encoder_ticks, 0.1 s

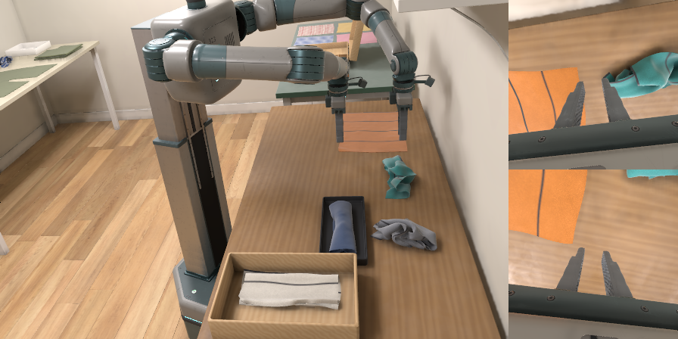R joints 88 -8 -111 92 87 -69 82, 465 166 93, 0 0 -100, 33 -94 0, 32. L joints 92 33 -118 85 94 -63 70, 671 236 93, 0 0 -100, 33 -94 0, 32. Torso joints 786. Base. Camera 1030 -1302 895, -47 73 -50, 87 48 -13
3049,1958,785,3098,3038,1259,2976,32,3099,2421,708,3013,3121,1326,2843,32,786,0,0,2048

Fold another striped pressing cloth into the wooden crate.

3018,1911,779,3040,3024,1262,2997,32,3078,2445,705,3008,3107,1342,2793,32,786,0,0,2048
